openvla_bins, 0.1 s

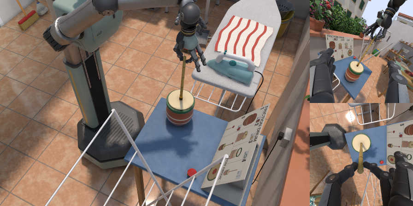R 132 -192 1297, 0 62 79, 85 42 -33, 9, tips 0 -16 145, 23 83 143, 0 11 147, -23 78 145. L 177 -389 1503, 9 83 -55, -92 -15 -37, 126, tips 0 76 145, 23 -74 147, 0 -74 147, -23 -74 147. Base. Camera 1364, -1 -61 -79

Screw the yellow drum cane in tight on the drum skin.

128 128 128 128 121 119 19 128 128 128 128 128 128 128 128 128 128 128 128 128 128 128 128 128 128 255 128 128 128 128 128 128 128 128 128 128 128 128 128 128 128
